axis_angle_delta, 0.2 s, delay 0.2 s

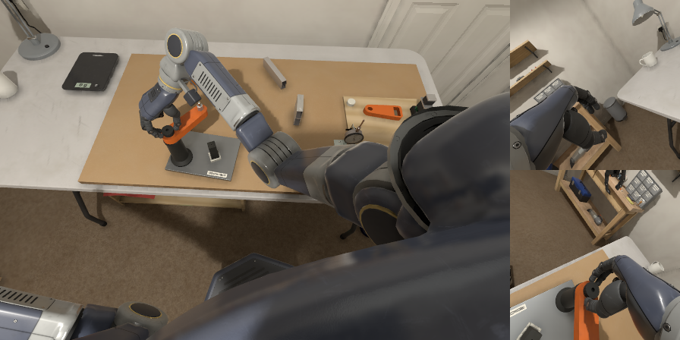R 555 4 166, 1 0 -100, 6 100 0, 30, tips 15 23 124, 24 68 125, 6 69 125, -10 40 66, -21 39 60. L 470 486 231, 42 29 -86, -70 -50 -51, 40, tips 15 -19 125, 24 -74 125, 6 -74 126, -10 -40 66, -21 -39 59. Base. Head -27 63. Camera 90 -28 708, 40 -21 -89, -46 -89 0

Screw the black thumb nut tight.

right position: -0.1 -0.1 -0.1; rotation: 0.00 0.01 -1.00 35.7; gripper: 1.0; thumb: 0.4 3.5 -1.2; index: -0.2 -1.7 -0.5; middle: -0.1 -1.7 -0.7; ring: 0.0 0.0 -0.5; little: 0.1 0.2 -0.5
left position: 0.0 0.0 0.0; gripper: 4.1; thumb: 0.0 -0.1 0.0; index: 0.0 0.0 0.0; middle: 0.0 0.0 0.0; ring: 0.0 0.0 0.0; little: 0.0 0.0 -0.1
base: 0.0 0.0 0.0
